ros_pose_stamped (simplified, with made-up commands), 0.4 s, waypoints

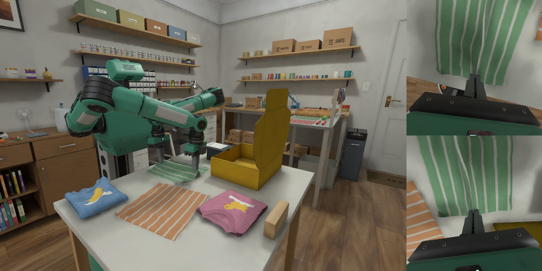R 564 22 44, -5 0 -100, -13 99 0, 2. L 359 -5 44, 9 1 -100, 12 -99 0, 2. Base. Camera 1094 -590 401, -60 76 -25, 78 62 0
right_pose: {position: {x: 0.5636, y: 0.0220, z: 0.0436}, orientation: {x: 0.063, y: -0.998, z: 0.000, w: 0.024}}
right_gripper: {position: 0.0021}
left_pose: {position: {x: 0.3588, y: -0.0055, z: 0.0435}, orientation: {x: -0.997, y: -0.059, z: -0.047, w: 0.001}}
left_gripper: {position: 0.0020}
base: {forward: 0.0000, left: 0.0000, turn_left: 0.000}

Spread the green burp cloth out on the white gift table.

right_pose: {position: {x: 0.5601, y: 0.0344, z: 0.1107}, orientation: {x: 0.063, y: -0.998, z: 0.000, w: 0.024}}
right_gripper: {position: 0.0034}
left_pose: {position: {x: 0.3568, y: 0.0063, z: 0.1081}, orientation: {x: -0.997, y: -0.059, z: -0.047, w: 0.002}}
left_gripper: {position: 0.0006}
base: {forward: -0.0002, left: 0.0002, turn_left: 0.000}
